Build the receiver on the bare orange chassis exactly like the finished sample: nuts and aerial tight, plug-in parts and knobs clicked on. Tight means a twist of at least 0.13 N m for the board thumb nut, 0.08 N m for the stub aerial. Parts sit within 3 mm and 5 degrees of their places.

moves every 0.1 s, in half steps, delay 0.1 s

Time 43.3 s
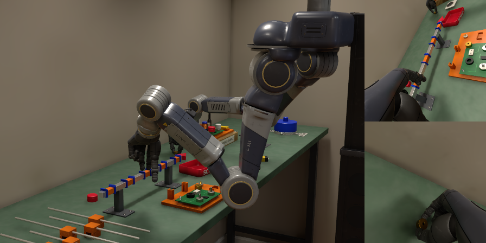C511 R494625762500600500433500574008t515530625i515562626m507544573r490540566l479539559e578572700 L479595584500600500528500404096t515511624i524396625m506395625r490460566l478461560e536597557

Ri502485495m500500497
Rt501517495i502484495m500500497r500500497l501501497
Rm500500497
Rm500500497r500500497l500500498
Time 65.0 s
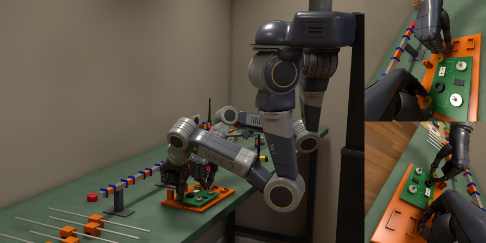C511 R520623640499600500434499425000t515539621i517552623m506543572r490540564l479540558e607591682 L499620609500600500520500402007t515469624i515437626m506456568r491460559l479460554e565598556

hold
Rm500500501 Lm500500497r499499498l500499498
hold
Lm500500497l500499498
Lm500499498r500499499
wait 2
Lt501493498i501507498m500501502r500501501l500500501
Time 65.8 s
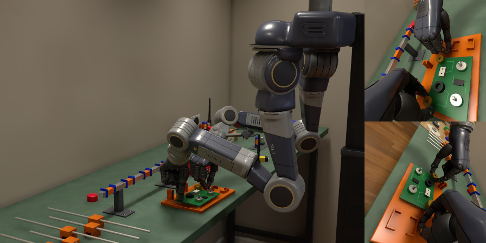C511 R520623640499600500434499425000t515539621i517552623m506543573r490540564l479540558e607591682 L499620609500600500520500402008t515469624i515437626m506455563r490459557l478458551e565598556

Lt500504500i500496500m500501503r500501503l500501502
Lt500505500i500495500m500501503
Lm500500503r500500503l501501502
Lt501502500i499498500r500500502l501500502
Lm500500502r500500502
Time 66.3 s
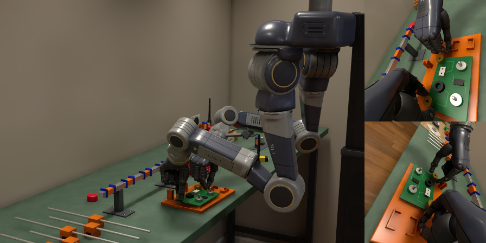C511 R520623640499600500434499425000t515539621i517552623m506543573r490540564l479540558e606591682 L499619609500600500520500402014t516473624i515432626m507456567r490459561l479459554e565598556

Lt502499500i500502500
Lt501494499i501507499m500500502r500500502l500500501
Lt501487498i502514498
Lt500483496i502517496
Lt497486497i503516496l500500501
